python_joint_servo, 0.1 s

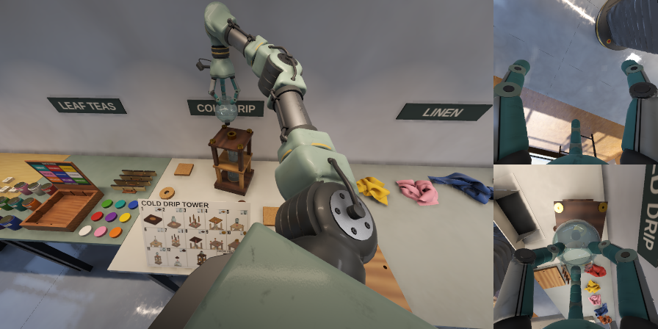R joints 113 56 -93 48 144 -143 152, 498 -580 509, 1 0 -100, -26 -96 0, 42, tips 0 -27 146, 26 15 146, -26 15 146. L joints 110 25 69 126 33 108 81, 90 539 451, 0 0 -100, 0 -100 0, 142, tips 0 82 147, 71 -41 147, -71 -41 147. Torso joints 494. Base. Head -57 43. Camera 59 -73 775, 40 -61 -69, -84 -55 0
right.servo_j([1.976, 0.985, -1.623, 0.839, 2.518, -2.495, 2.657])
right.gripper.move(0.042)
right.move_thumb(0.000, -0.027, 0.146)
right.move_index(0.026, 0.015, 0.146)
right.move_middle(-0.026, 0.015, 0.146)
left.servo_j([1.918, 0.444, 1.196, 2.200, 0.583, 1.890, 1.406])
left.gripper.move(0.142)
left.move_thumb(0.000, 0.082, 0.147)
left.move_index(0.071, -0.041, 0.147)
left.move_middle(-0.071, -0.041, 0.147)
torso.move(0.494)
base.move(0.000, 0.000, 0.000)
head.move(-0.991, 0.755)

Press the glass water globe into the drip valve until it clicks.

right.servo_j([1.981, 1.001, -1.623, 0.848, 2.521, -2.500, 2.657])
right.gripper.move(0.027)
right.move_thumb(0.000, -0.006, 0.137)
right.move_index(-0.001, 0.000, 0.133)
right.move_middle(-0.001, 0.000, 0.133)
left.servo_j([1.932, 0.446, 1.183, 2.216, 0.579, 1.881, 1.390])
base.move(0.002, 0.001, 0.002)
head.move(-0.990, 0.755)
